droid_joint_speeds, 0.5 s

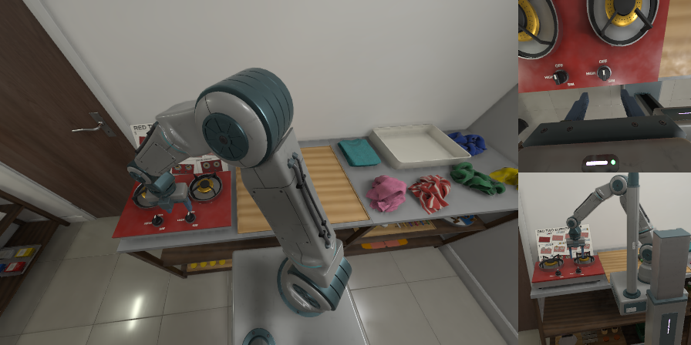R joints -45 24 15 109 -8 48 64, 310 400 204, -1 0 -100, 2 -100 0, 60. Torso joints 553. Base. Camera -1 144 759, 63 -6 -78, -9 -100 0

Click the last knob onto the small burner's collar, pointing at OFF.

[-0.02, -0.16, 0.04, -0.02, 0.06, 0.18, 0.02, 0.46, 0.000, 0.000, 0.000, 0.000]
